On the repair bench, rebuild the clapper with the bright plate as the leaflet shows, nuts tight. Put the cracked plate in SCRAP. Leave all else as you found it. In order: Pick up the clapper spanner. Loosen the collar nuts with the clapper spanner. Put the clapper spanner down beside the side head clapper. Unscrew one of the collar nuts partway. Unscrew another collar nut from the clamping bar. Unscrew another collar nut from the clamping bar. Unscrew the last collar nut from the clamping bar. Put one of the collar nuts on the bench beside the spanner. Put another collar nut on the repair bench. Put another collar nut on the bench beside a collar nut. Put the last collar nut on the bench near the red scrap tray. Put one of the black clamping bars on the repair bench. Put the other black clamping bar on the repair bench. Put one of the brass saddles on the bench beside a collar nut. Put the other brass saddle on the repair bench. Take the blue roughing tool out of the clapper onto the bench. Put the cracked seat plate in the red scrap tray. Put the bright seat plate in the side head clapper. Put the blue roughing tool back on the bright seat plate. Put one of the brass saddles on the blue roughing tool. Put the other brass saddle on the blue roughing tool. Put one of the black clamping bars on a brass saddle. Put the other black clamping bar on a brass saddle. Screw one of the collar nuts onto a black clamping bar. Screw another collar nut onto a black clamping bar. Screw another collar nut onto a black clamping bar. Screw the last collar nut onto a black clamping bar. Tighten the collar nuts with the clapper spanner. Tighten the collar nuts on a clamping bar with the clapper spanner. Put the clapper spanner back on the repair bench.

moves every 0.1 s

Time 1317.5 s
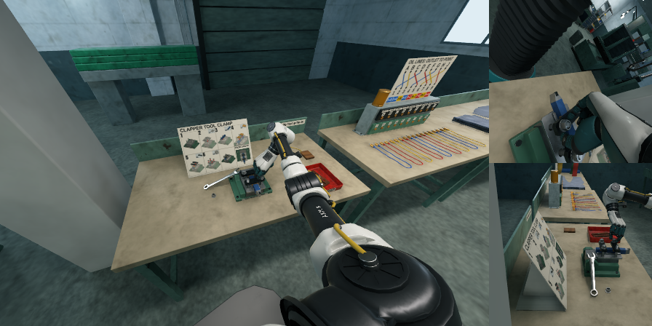C540 R522643391483597517432500427015t515526624i516568625m507544574r490540566l478540559e545594324

hold
hold
hold
Rt500502500i499498500
Rt500505500i499495500
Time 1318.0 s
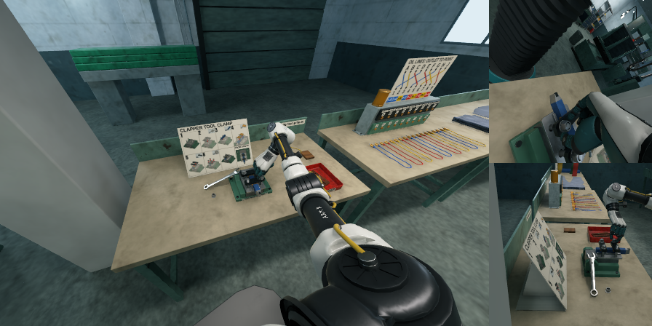C540 R522643390483597517432500427014t515527624i515567625m507544574r490540566l478540559e546595324

Ri500495500
Rt500504500i500494500
Rt500504500i501495500
Rt500499500i501494500
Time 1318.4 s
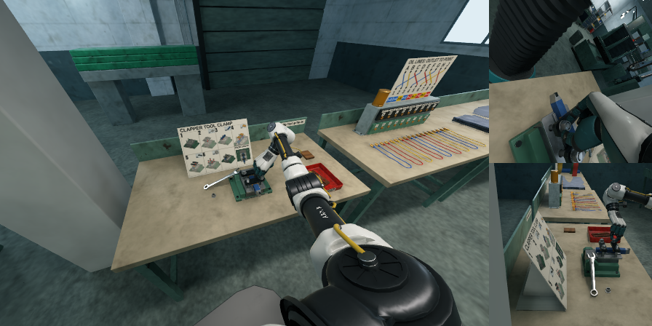C540 R522643390483597517432500427008t515530625i515562626m507544574r490540566l478540559e546595324

Rt501504499i501495499
Rt501510497i501490496m500500498r500500498l501500498
Rt501517495i502485494m500500497r500500497
R500499498500510500500t502516495m500500497r500500497l501500497
R500498498500524500500t502516495m500500497r500500497
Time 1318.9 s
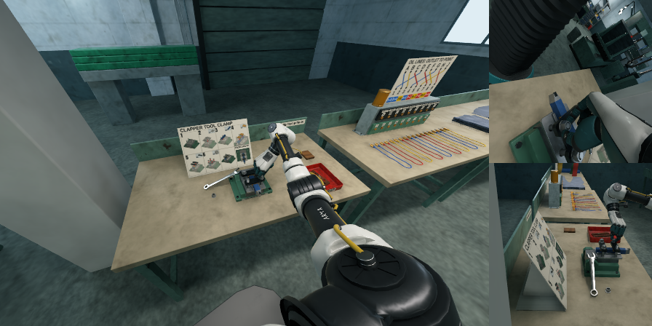C540 R522643390484597518426501433006t515532624i516560625m507544571r490540563l479540556e547596323

R500498497501534500500i503485495m500500497r500500497l500500498
R499498497500539500500m500500497r500500497l500500498
R498498497500545500500
R498498498499549500500m500500497r500501497l500501498
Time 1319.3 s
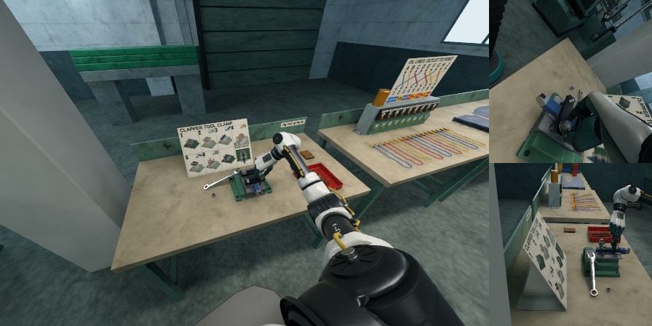C540 R522643390497597523402501481006t514532624i517561626m507544568r490540560l479540554e563605312

R498498498497552501500
R498498499495553502500
R498498500494554503500t504515495m500500497r500501498l500501498
R499498500493554504500
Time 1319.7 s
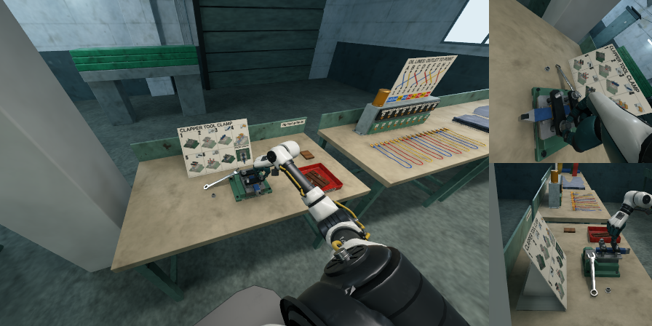C540 R522643390508599514413500549005t513532624i517561626m507544564r490541557l478541552e569612302

R499498500492556507500
R500498500493557509500t505515496m500501499r500501499
R501498499494558511500
R501499498496560513500
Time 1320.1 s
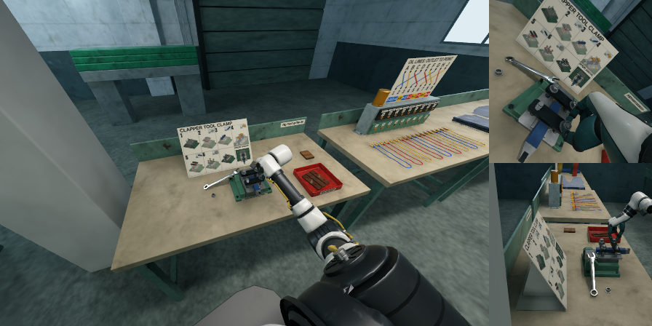C540 R522643390499600500471499596006t514533624i517561626m507545563r490542556l478542551e562619298

R501499497498562514500
R501499496502563513500
R500499496504564511500
R499499496505563508500
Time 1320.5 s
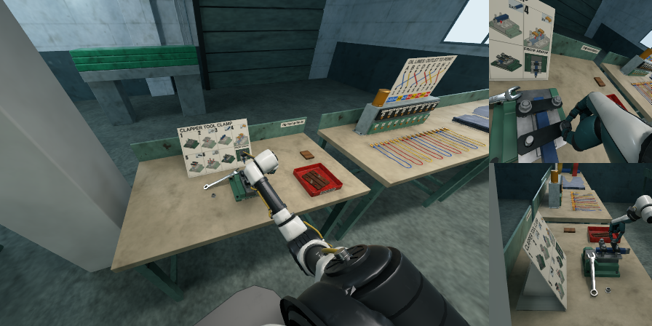C540 R523643390485598510553499585006t515533624i517561626m507545563r490542556l478542551e548625294

R497499496505564506500
R496499497504563503500
R496499497502563501500
R496499498503561501500
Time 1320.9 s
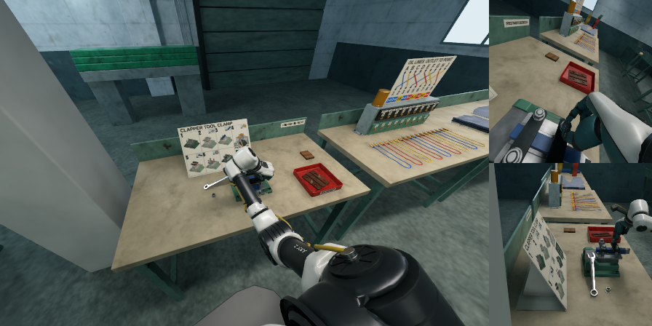C540 R523643390495597524599501517006t515533624i517561626m507545563r490542556l478542551e526622299

R496498498504557502500
R497498498503537501500
Rt504514495i501484494r499501500
hold
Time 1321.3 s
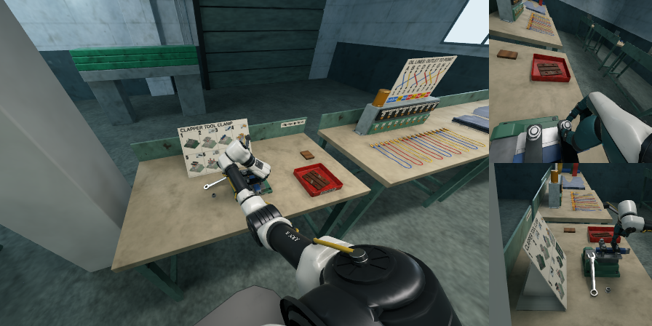C540 R523644390505596528597502474006t516532624i515561626m507545563r490542556l478542551e517613307

hold
R499498499498497499500t501508498i501492498
R499498500496492499500t499501500i501501500r501500500
R500498500496475499500t499498500i500503500
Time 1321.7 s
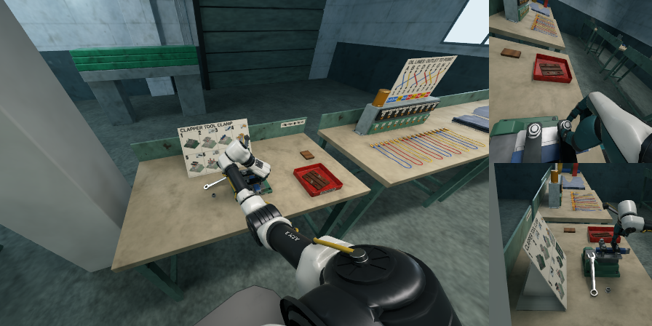C540 R522643390504597524598500482007t516532624i516563626m507545563r490543556l478542551e517612308

R501498499498457499500t499496500i500504500
R503499498500444499500t500494500i500505500m500500502r500499502l500499501
R504498499500440500500t500496500m500497504l501497503
R503497500497439498500m500498507r500498506l501498505
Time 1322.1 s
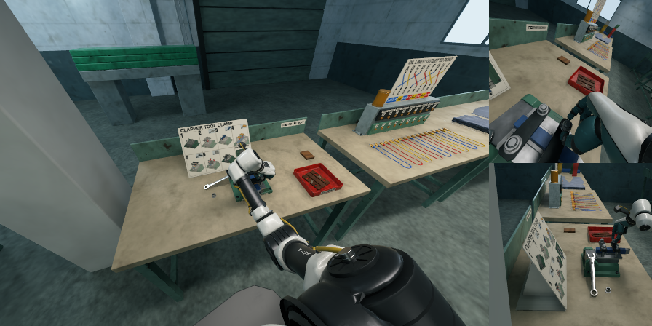C540 R523644390488597520585500553014t515527624i516569626m507543566r490542558l479539553e530624297

R501497502496439496500i500500499m499499507r500499504l500499503
R499498502495438493500m499500506l500500502
R498498502495438491500i499499500m500501504r499500502l500500502
R497497501497439488500m500500502
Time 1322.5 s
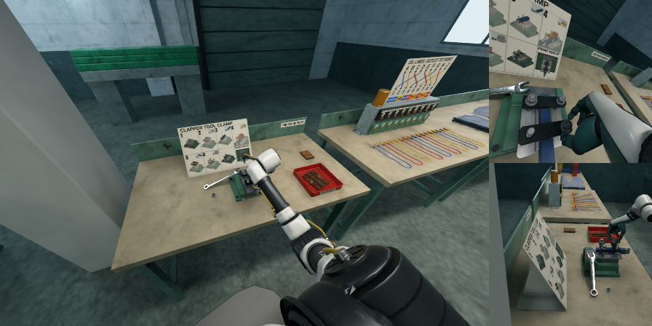C540 R522643390490599502519500598015t515526624i515569625m506543573r490541563l478539557e550624295

R497497500499439487500m500501502r500500502
R497498499502439487500r500500502l501500502
R498498498505440488500r500500502
R499499498507443490500r500500502
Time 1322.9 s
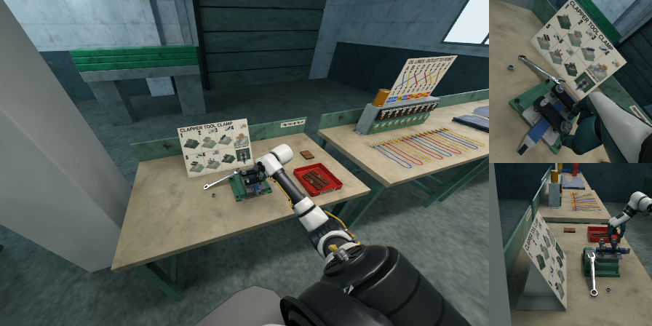C540 R522643390507600505441500581015t515526624i515568626m506544574r490541565l479539559e563618298

R500499497508445492500l500500501
R500498498508446494500
R501498498507447497500
R501498498505449499500
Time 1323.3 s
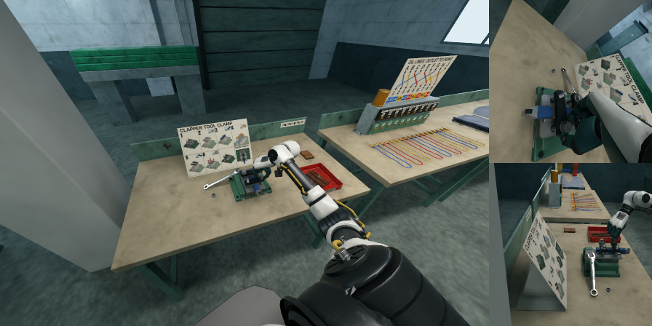C540 R522644390505598521402500521015t515526624i515568626m506544574r490541566l479539559e570611303

R503499499503448500500
R503498500502447500500
R501498500501451501500
R500497499500457501500
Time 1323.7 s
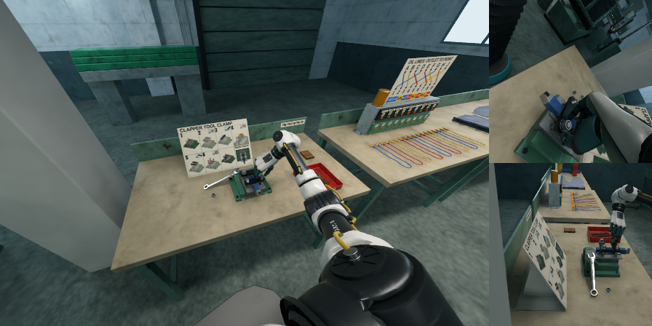C540 R522644390489597523411501455015t515526624i515568626m506544574r490541566l479539559e560604314

R500498499499462500500
R500497498499469499500
R499497497499481499500
hold
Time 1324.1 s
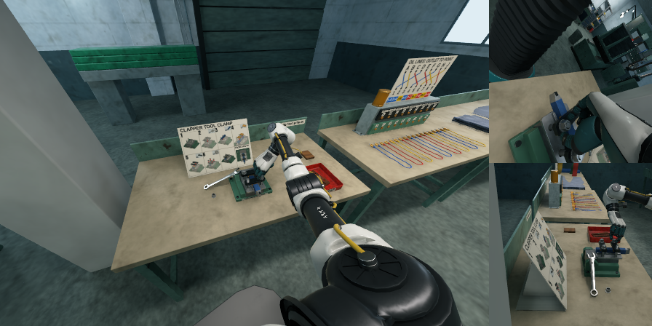C540 R522644390482597517432500427015t515526624i515568626m506544574r490541566l479539559e546595323

hold
hold
R500498497500500500500
hold
Rt500504500i501494500
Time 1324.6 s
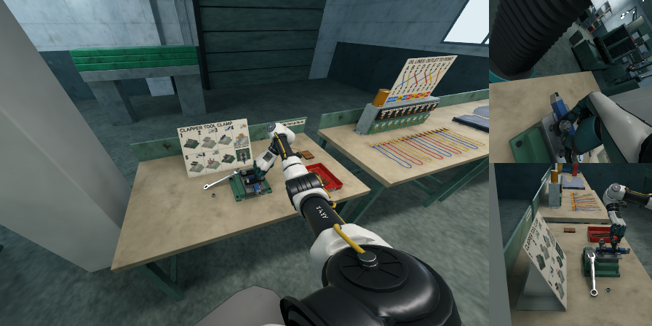C540 R522644390482597517432500427015t515526624i515568626m506544574r490541566l479539559e546594324

hold
Rt499504500i500494500
Rt499504500i500494500
Rt500501500i501494500
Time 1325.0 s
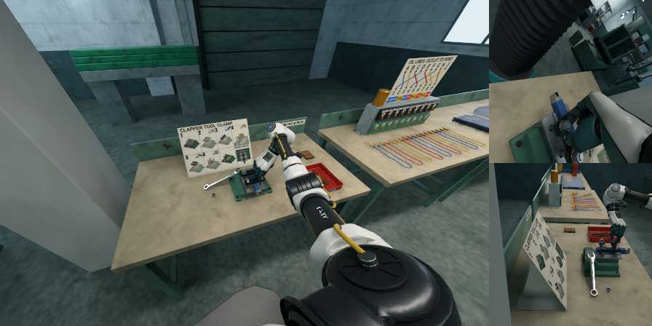C540 R522644390482597517432500427008t515530624i515562626m506544574r490541566l479539559e546594324

Rt501503499i501495498
Rt501509497i501489496m500500497r500500498l500501498
Rt501515495i502485494r500500497l501500497
R500498498500505500500t501515495m500500497l501500497
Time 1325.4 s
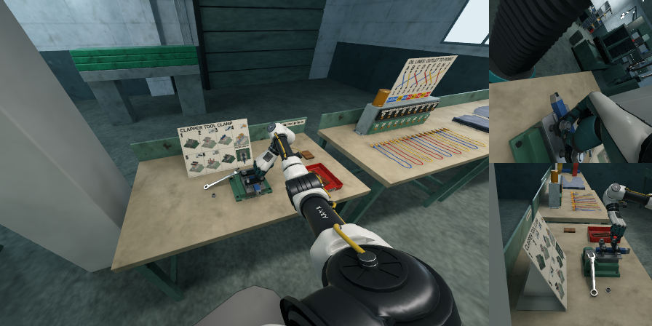C540 R522644390482597517432500427006t515531624i515560626m506544572r490541564l479539558e546594324

R500498498500518500500i503484494m500500497r500500497l501501497
R499497498501530500500t502515496m500500497r500500497l501500498
R499497497501535500500m500500497l500500498
R499498498500540500500m500500497r500500497l500500498
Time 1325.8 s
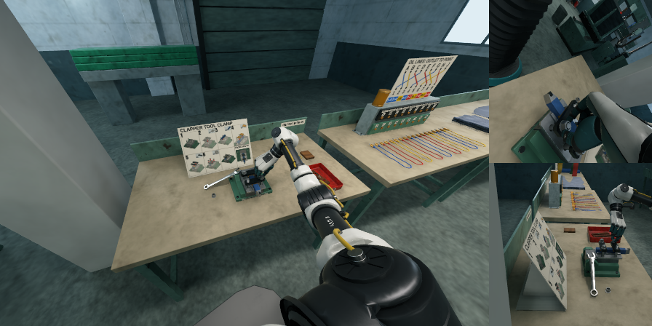C540 R522644390489597522412501453006t515531624i516560625m506544569r490541561l479539555e557602316

R498498498499547500500
R498498498498552500500m500500497r500501497l500501498
R498498499496553501500
R498498500495553502500m500500497r500501498l500501498
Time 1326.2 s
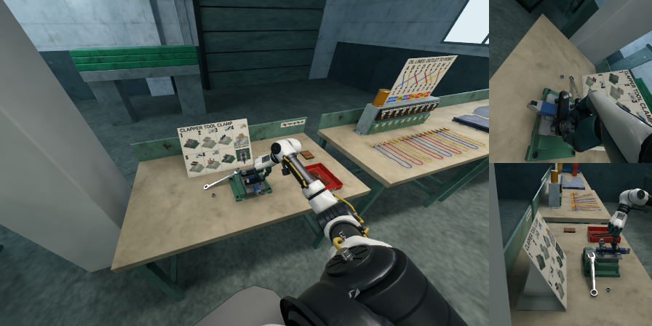C540 R522644390504598520401501516006t514532624i516560626m506544565r490541558l479540552e569609305

R499498500493554504500
R499498500493555506500
R500498500493556508500t504514495m500501499r499501499l500501500
R501498500493557510500
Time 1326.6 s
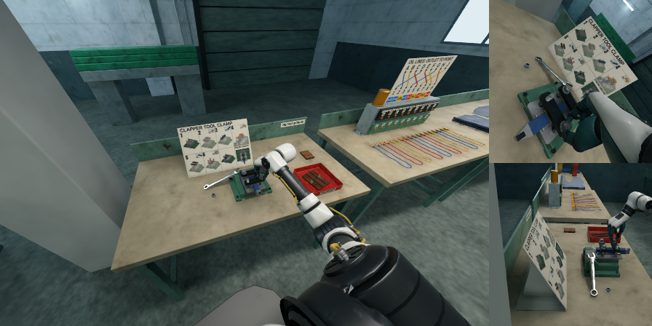C540 R522644390506600506437499578006t514532624i516560626m506545563r490542557l478541551e566616299

R502498499495558512500
R502498498497561513500
R501498497500563513500
R501498496503563512500
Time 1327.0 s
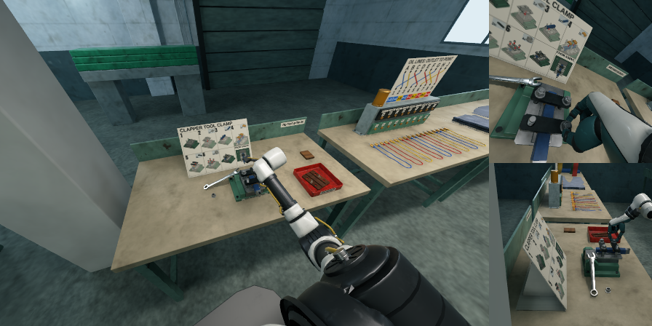C540 R522644390490599502512500599006t514532624i516561626m506545563r490542556l478542551e554623295

R500498495505564510500
R499499495505564507500
R497499496504564504500
R496498496503564501500
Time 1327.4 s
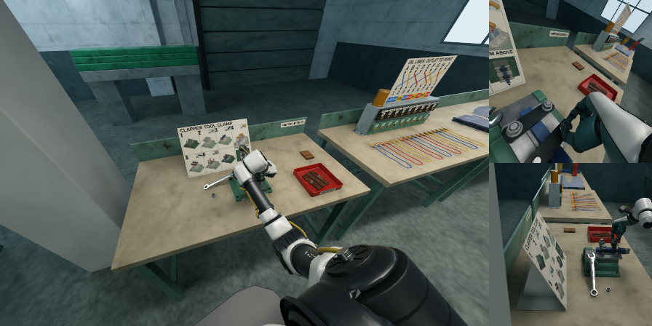C540 R523644390487597519583500556006t515532624i516560626m506545563r490542556l478542551e534625296

R495498497503563501500
R495498498503561502500
R496497498503548502500t504514496r500501499
R498497498502526501500
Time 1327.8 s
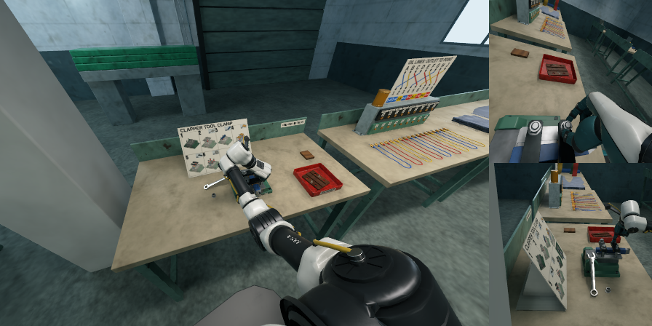C540 R523644390503596527598502481006t515532623i516561626m506545563r490543556l478542551e518614307

hold
R499497498500501500500
hold
Rt503511497i501488496
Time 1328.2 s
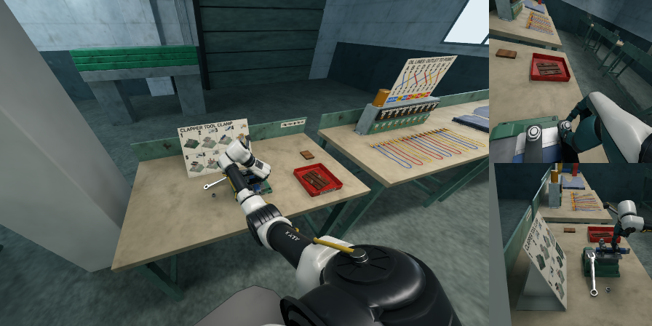C540 R522644390505596527596502474006t516532624i516560625m506545563r490543556l478542551e517612308

R498497499498497499500t500504499i500496499
R499497499497491498500t500499500i500501500
R500498499497474499500t500497500i501503500
R501499499499457500500t500494500i501504500
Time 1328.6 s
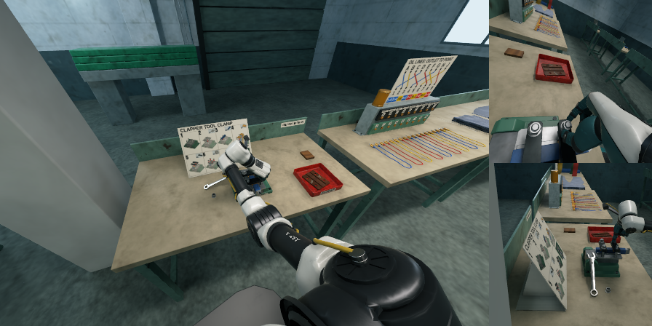C540 R522644390503597524599500488009t515531624i516564626m507545563r490543556l478542551e518614306

R503499499499445500500t500496500
R504498499499441499500t500499500
R503498500497439498500i500500499
R501498501496439496500t500500501i499501499m500499505r500498504l501498503
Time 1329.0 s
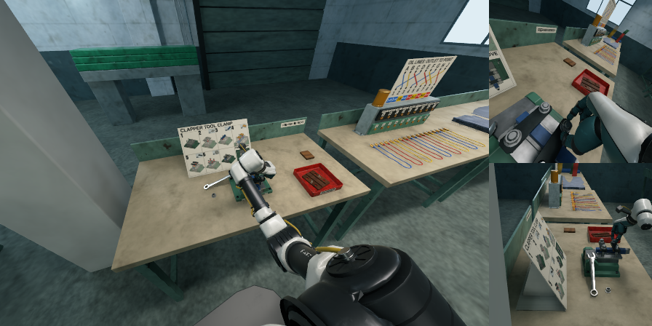C540 R523644390487598517579500561014t515527624i516566626m506545563r490543556l478542551e535625296

R499498502495438493500m500498507r500499504l500499503
R498498502496438491500t500499500m500498508r500498507l500498505
R497498501497439488500m500499504r500500504
R497497500499439487500m500500503r500500503
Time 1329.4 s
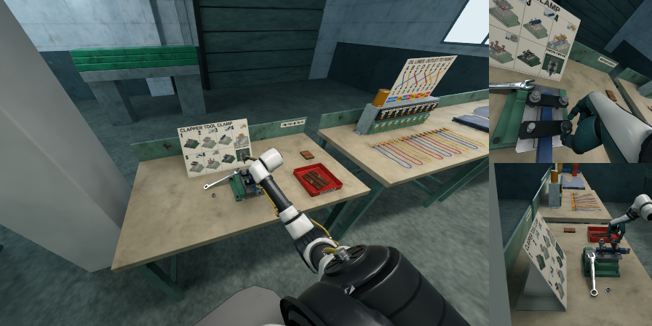C540 R522644391492600501507499600014t515526624i516568625m507543571r490541562l478540556e554623296

R497498499502440487500m500500502r500500502l501500502
R498498498505440488500m500500502r500500502
R499499497507442489500m500501502r500500502l501500502
R500499497508446492500
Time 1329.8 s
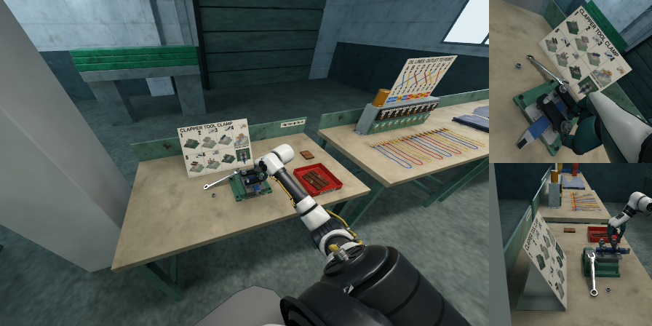C540 R522644390508599507433500574014t515526624i516568625m507543573r490541565l479539558e566616299

R500499498507447495500r500499501l500500501
R501498498506448497500r500499501
R502498498506448499500
R502499499504448500500
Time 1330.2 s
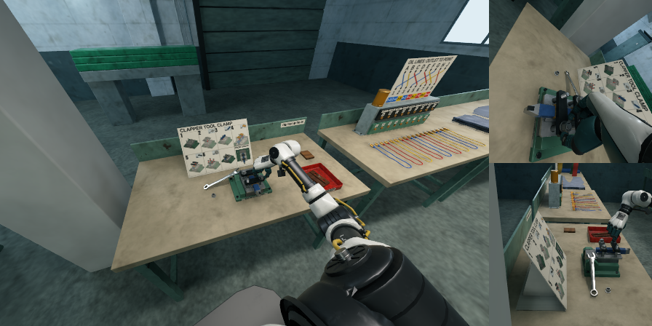C540 R522644390505598521402501521014t515526624i516568625m507544574r490540566l479539559e569609305

R503498500502448500500
R501498500500451501500
R501498499499457501500
R500498498499462500500
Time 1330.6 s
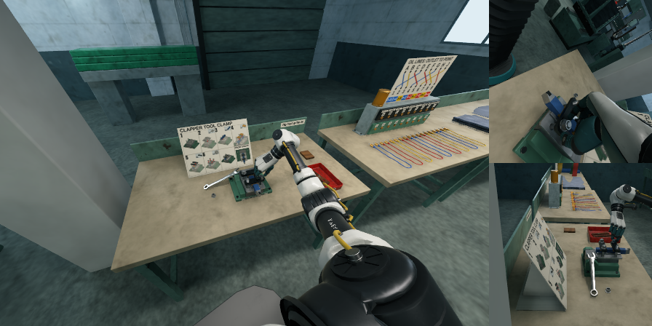C540 R522644391488597522414500449014t515526624i516568625m507544574r490540566l479539559e556602317

R500497497499469499500
R499497497499481499500
hold
hold
